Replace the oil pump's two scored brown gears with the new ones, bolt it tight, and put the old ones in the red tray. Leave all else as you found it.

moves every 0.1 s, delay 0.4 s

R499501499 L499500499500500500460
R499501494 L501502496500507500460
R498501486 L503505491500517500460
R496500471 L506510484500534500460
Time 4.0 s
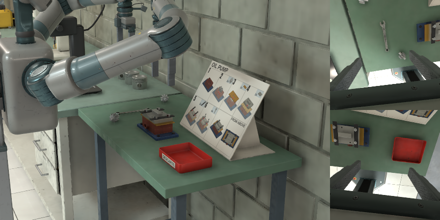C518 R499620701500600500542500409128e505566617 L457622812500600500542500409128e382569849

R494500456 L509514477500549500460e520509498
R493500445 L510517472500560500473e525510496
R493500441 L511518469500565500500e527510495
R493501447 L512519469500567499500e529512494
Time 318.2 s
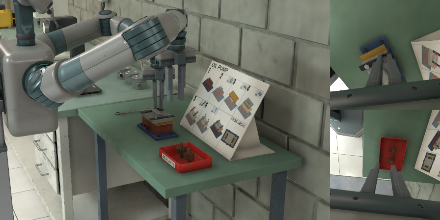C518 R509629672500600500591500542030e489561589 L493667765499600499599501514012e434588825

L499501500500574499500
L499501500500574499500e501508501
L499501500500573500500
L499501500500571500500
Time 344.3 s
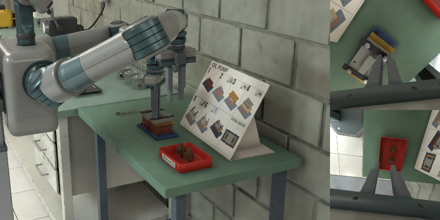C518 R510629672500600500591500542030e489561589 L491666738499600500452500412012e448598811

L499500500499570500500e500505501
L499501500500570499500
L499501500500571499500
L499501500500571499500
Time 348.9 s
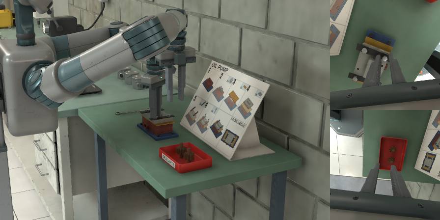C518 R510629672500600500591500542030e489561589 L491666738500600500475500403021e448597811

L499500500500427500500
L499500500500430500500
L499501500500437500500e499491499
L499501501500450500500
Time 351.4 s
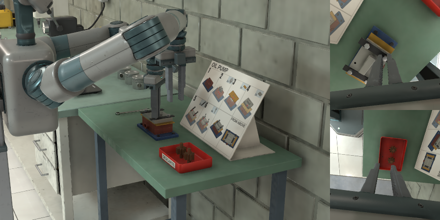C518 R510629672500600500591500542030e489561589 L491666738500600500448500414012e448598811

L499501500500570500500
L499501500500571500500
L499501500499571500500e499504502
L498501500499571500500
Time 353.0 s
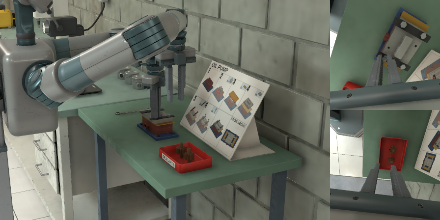C518 R510629672500600500591500542030e489561589 L491666738500600501554499584012e449605811

L499501500500500500509
hold
L498500501500485500500
L498500501500462500500
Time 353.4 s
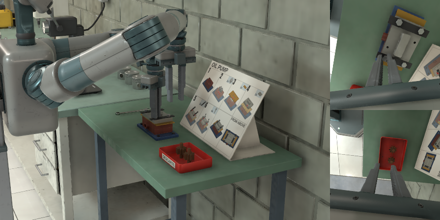C518 R509629672500600500591500542030e489561589 L491666738500600500557500582022e449605811

L498500501500441500500e499494501
L499500500500431500500
L499500500500428500500
L499500500500428500500
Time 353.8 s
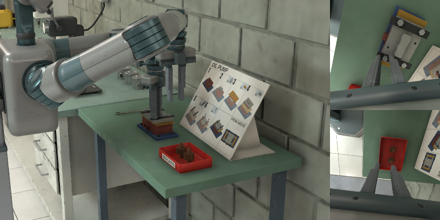C518 R509629672500600500591500542030e489561589 L491666738500600500535500594021e449605811

L498500501501428500500e500493499
L499500501501427500500
L499500500500427500500
L499501500500427500500
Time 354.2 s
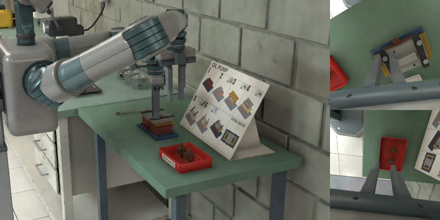C518 R510629672500600500591500542030e489561589 L491666738500600500464500593021e449603811

L499501500500428500500e500493499
L498501500500427500500
L499500500500427500500
L498500500500427500500
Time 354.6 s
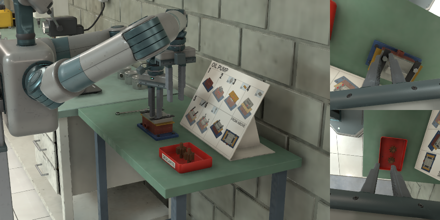C518 R510629672500600500591500542030e489561589 L491666738500600500406500534021e449602811

L499500501500428500500e499492500
L499501501500428500500
L499501500500427500500
L499500500500427500500e499493500
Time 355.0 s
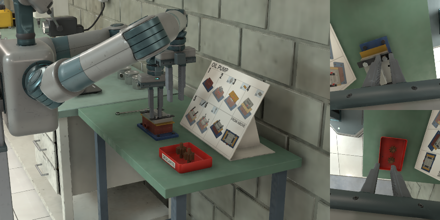C518 R509629672500600500591500542030e489561589 L491666738500600500419500442021e449599811

L499500500500427500500
L499500500500428500500e499490499
L498501500500427500500
L498501500500427500500
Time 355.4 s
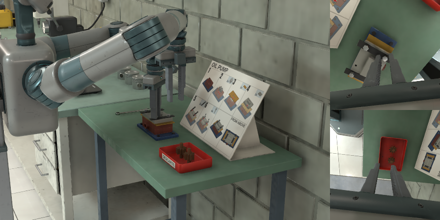C518 R510629672500600500591500542030e489561589 L491666738500600500490500400021e448597811

L499500501500427500500e499490499
L499500501500432500500
L499500500500438500500
L499501500499454500500
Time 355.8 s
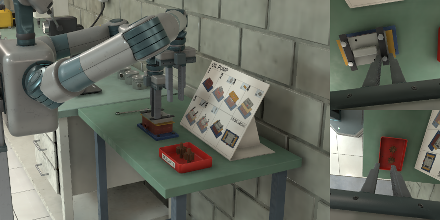C518 R509629672500600500591500542030e489561589 L491667738500600500561500420021e448594811

L499500500499473499500
L499500501500489499479
hold
hold
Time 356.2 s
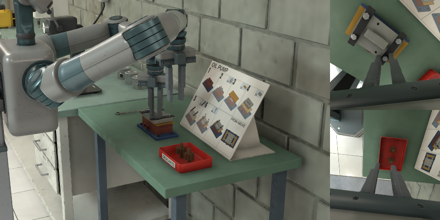C518 R510629672500600500591500542030e489561589 L491666738500600500599500486021e448591810

hold
L499501500500513500500
L499501500500535500500e500503501
L499501500500555500500
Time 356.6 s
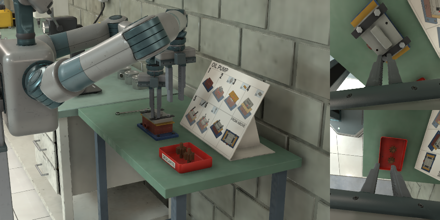C518 R510629672500600500591500542030e489561589 L491666738501600500600499492012e448591810

L499501500500566500500
L499501500500569500500
L499501500500570500500e501509501
L499501500500571500500
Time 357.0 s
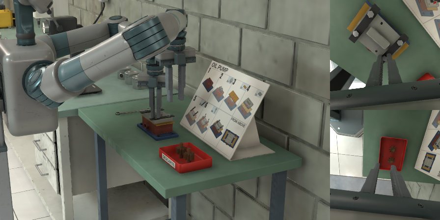C518 R509629672500600500591500542030e489561589 L491666738500600500588500452012e448592810

L499501500500571500500
L499501500500571500500e501506500
L499501500500570500500
L499501500500570500500
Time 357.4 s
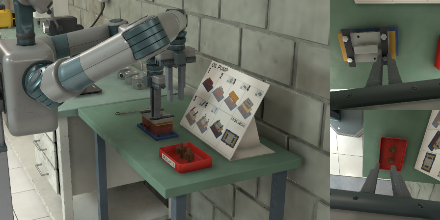C518 R509629672500600500591500542030e489561589 L491666738500600500524500403012e448595811

L499501500500571500500
L499501500500571500500e500506501
L499501500500571500500
L499501500500570500500
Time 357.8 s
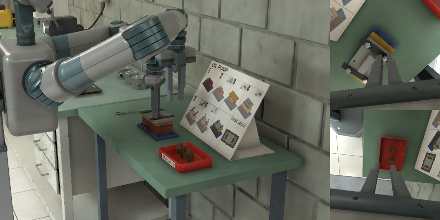C518 R509629672500600500591500542030e489561589 L491667738500600500445500416012e448598811

L499501500500570500500
L499501500500571500500e501503499
L499501500500571500500
L498501500500571500500
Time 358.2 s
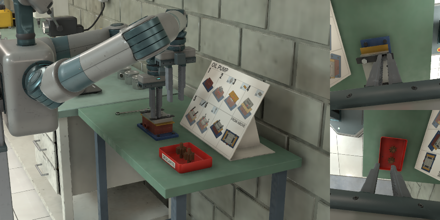C518 R509629672500600500591500542030e489561589 L491667738500600501403500474012e449600811

L498501500499570500500
L498501500499571500500
L498501500500571500500e501504499
L498501500500571500500
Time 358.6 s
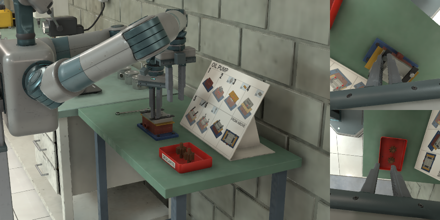C518 R509629672500600500591500542030e489561589 L491667738500600501416500554012e449601811

L498501500500570500500
L498501500500570500500
L498501500500562500500
L498501500500541500500
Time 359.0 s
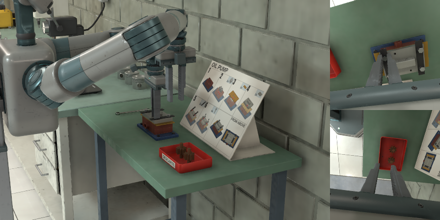C518 R510629672500600500591500542030e489560589 L491667738501600501494499600012e449603811

hold
hold
L498500500500501501500
Le500497500
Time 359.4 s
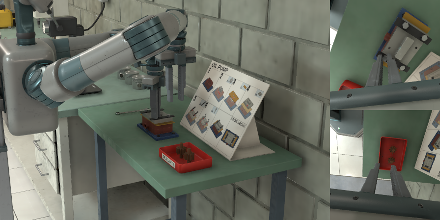C518 R510629672500600500591500542030e489560589 L491667738501600500555499583012e449605811

hold
hold
L498500500500500500510
L498500500500500500509
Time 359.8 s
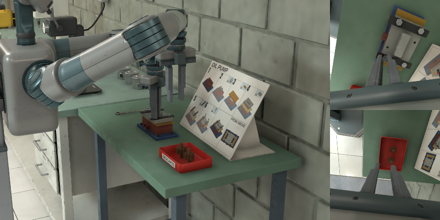C518 R510629672500600500591500542030e489560589 L491667738500600500557500582012e449605811

L499501501500498500500
L499501501500480500500
L499501501500457500500
L499500500500438500500e499495501
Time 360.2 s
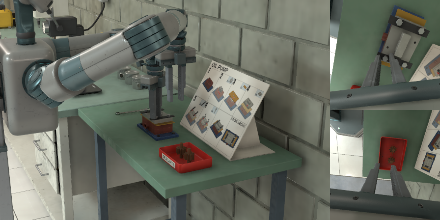C518 R509629672500600500591500542030e489560589 L491667738500600500558500582021e449605811

L499500500500430500500
L499500500500428500500
L499500500500427500500
L499500501500427500500e500493499
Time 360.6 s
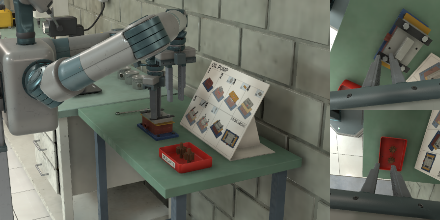C518 R509629672500600500591500542030e489560589 L491667738500600500512500599021e449605811

L499501501500427500500
L499500501501428500500
L498501500501428500500
L499500500500427500500e500493499
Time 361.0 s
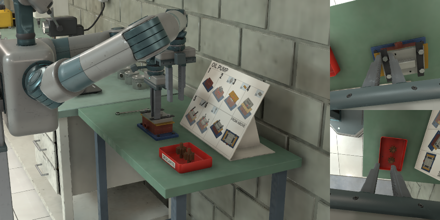C518 R510629672500600500591500542030e489561589 L491667738500600500433500574021e449603811

L499501500500427500500
L499500500500427500500
L498501500500428500500
L499500500500427500500e499493500
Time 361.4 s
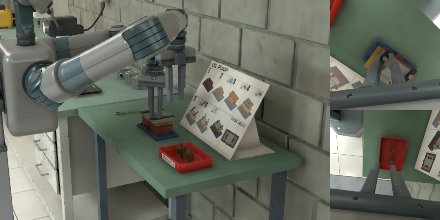C518 R510629672500600500591500542030e489561589 L491667738500600500400500498021e449601811

L499501500500427500500
L499500501500427500500
L499500500500428500500e499492500
L499500500500428500500
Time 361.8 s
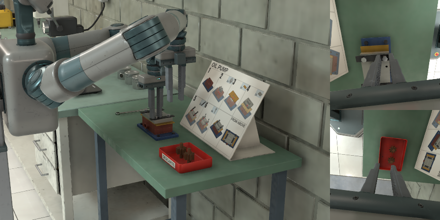C518 R510629672500600500591500542030e489561589 L491667738500600500436500423021e449599811

L499500500500427500500
L498501500500427500500e499490499
L498501501500427500500
L499501501500428500500
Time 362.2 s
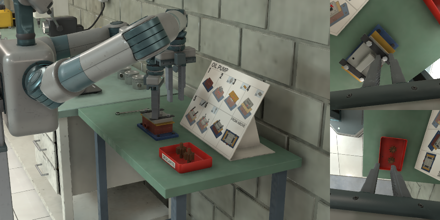C518 R510629672500600500591500542030e489561589 L491667738500600500515500401021e448596811

L499500500500433500500
L499500500500440500500
L499500500500457500500e499492499
L499501501500476499479
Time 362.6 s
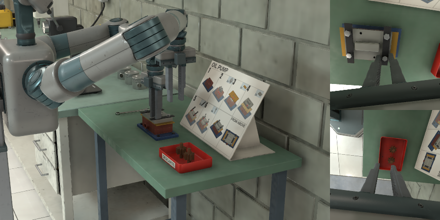C518 R509629672500600500591500542030e489561589 L491667738500600500585500447021e448593811

hold
hold
L499500500
L499500500500501500500
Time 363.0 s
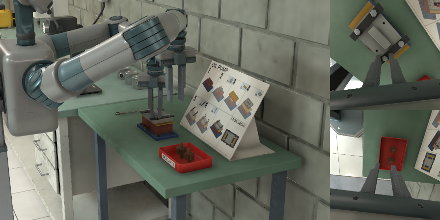C518 R510629672500600500591500542030e489561589 L491667738500600500600500490013e448591810

L499500500500517500500
L499500500499539500500
L499500500499559500500
L499500500500568500500
L499500500500570500500e501508501
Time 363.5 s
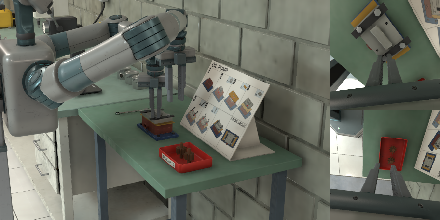C518 R510629672500600500591500542030e489561589 L491667738500600500600500491012e448591810

L499500500500570500500
L499500500500570500500
L499500500500570500500e501506500
L499500500500571500500
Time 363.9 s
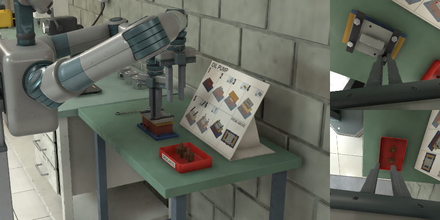C518 R510629672500600500591500542030e489561589 L491667738500600500566500425012e448595811

L499500500500571500500
L499500500500571500500
L499500500499570500500e500506501
L499501500499570500500
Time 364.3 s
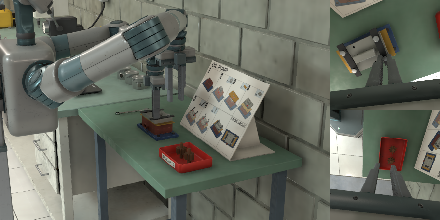C518 R510629672500600500591500542030e489561589 L491667738500600500490500401012e448597811

L499501500499570500500
L499501500500571500500e500505501
L499501500500571499500
L499501500500571499500
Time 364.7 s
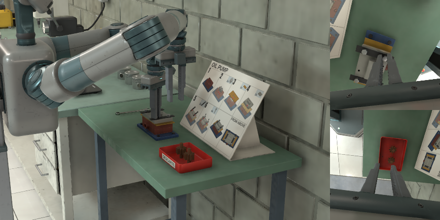C518 R509629672500600500591500542030e489561589 L491667738499600500426500433012e449599811

L499501500500570500500
L499500500500570500500e501503499
L499500500500570500500
L499501500499571500500
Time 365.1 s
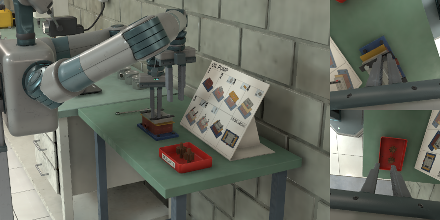C518 R510629672500600500591500542030e489561589 L491667738500600501402500519012e449601811

L498501500499571500500
L498500500499571500500e500503500
L499500500500570500500
L499500500500554500500
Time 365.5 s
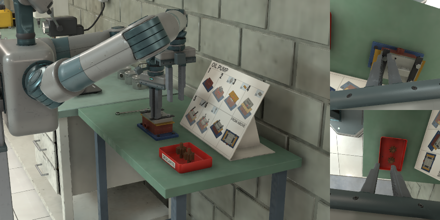C518 R510629672500600500591500542030e489560589 L491667738500600501448499585012e449603811

L499500500500531500500
hold
hold
hold
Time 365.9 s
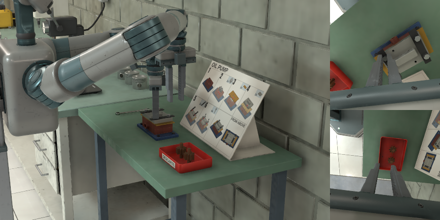C518 R510629672500600500591500542030e489561589 L491667738500600501517499599012e449604811

L498500500500501500510
L498500500500501500509
hold
hold
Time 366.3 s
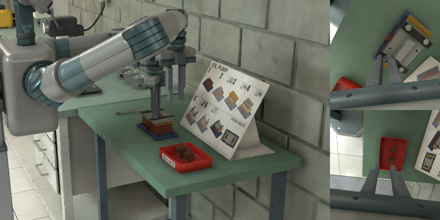C518 R510629672500600500591500542030e489561589 L491667738500600501534499594012e449605811

hold
hold
hold
L499496501
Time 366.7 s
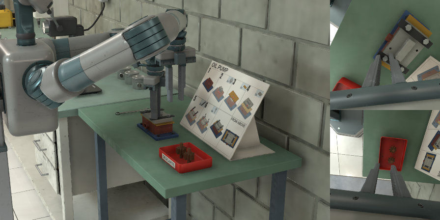C518 R510629672500600500591500542030e489561589 L491667738500600501534499594021e449604811

L499490502500498500524
L497487508500490500500
L494488515500479500500
L492488530501467499500
L488491540503458499500e481488525
L486497540503454500500e480488525
L488501533502454501500
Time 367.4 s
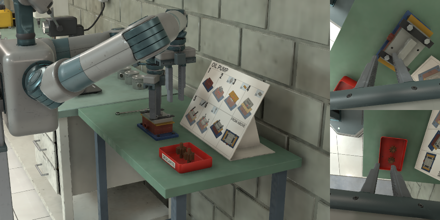C518 R510629671500600500591500542030e489561589 L490665736499600499530501595041e448604812

L489501529501455501500
L488501530501455500500
L488500532500454500500
L488500532500454500500
